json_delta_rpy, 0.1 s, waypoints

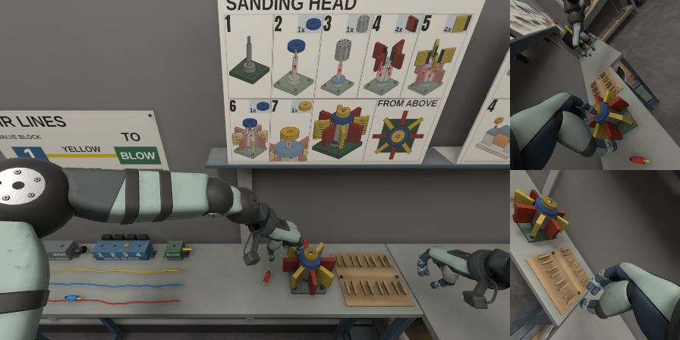R 415 -400 160, 0 1 -100, 98 17 0, 15, tips 13 25 105, 19 53 105, 6 53 105, -8 34 56. L 465 -74 176, 1 -1 -100, -22 98 -1, 34, tips 13 -7 104, 12 -71 106, 5 -36 61, -8 -34 54. Base. Head 0 35. Camera 142 -2 652, 82 0 -57, 0 -100 0

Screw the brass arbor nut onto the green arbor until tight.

{"right": {"position": {"x": -0.2, "y": -1.0, "z": -0.3}, "rotation": {"roll": -0.5, "pitch": -0.1, "yaw": 0.3}, "grip": 0.18, "thumb": {"thumb_x": 0.1, "thumb_y": -0.2, "thumb_z": 0.0}, "index": {"index_x": -0.1, "index_y": 0.4, "index_z": 0.0}, "middle": {"middle_x": 0.0, "middle_y": 0.1, "middle_z": 0.0}, "ring": {"ring_x": 0.0, "ring_y": 0.0, "ring_z": 0.1}}, "left": {"position": {"x": -39.8, "y": 61.8, "z": 6.1}, "rotation": {"roll": 0.1, "pitch": 0.5, "yaw": 14.4}, "grip": 0.43, "thumb": {"thumb_x": 0.3, "thumb_y": 0.8, "thumb_z": 0.0}, "middle": {"middle_x": 0.0, "middle_y": -0.5, "middle_z": 0.0}, "ring": {"ring_x": 0.0, "ring_y": 0.3, "ring_z": 1.3}}, "base": {"forward": -0.2, "left": -0.1, "turn_left": 0.0}, "head": {"pan": -0.7, "tilt": 0.3}}
